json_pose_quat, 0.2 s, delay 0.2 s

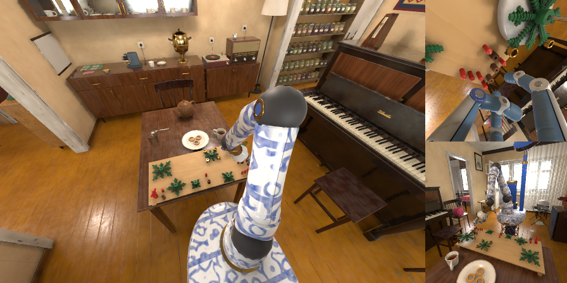R 414 -192 121, 13 -50 -86, 18 -84 51, 36, tips 0 29 102, 21 12 147, -22 13 146. Base. Head -18 47. Camera 16 127 777, 65 -21 -73, -31 -95 0
{"arm": {"position": [0.414, -0.192, 0.121], "rotation": [0.264, 0.958, 0.106, 0.040], "gripper": 0.036, "thumb": [0.000, 0.029, 0.102], "index": [0.021, 0.012, 0.147], "middle": [-0.022, 0.013, 0.146]}, "base": [0.000, 0.000, 0.000], "head": [-0.313, 0.820]}

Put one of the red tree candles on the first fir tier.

{"arm": {"position": [0.380, -0.202, 0.099], "rotation": [0.219, 0.973, 0.076, 0.018], "middle": [-0.022, 0.012, 0.146]}}
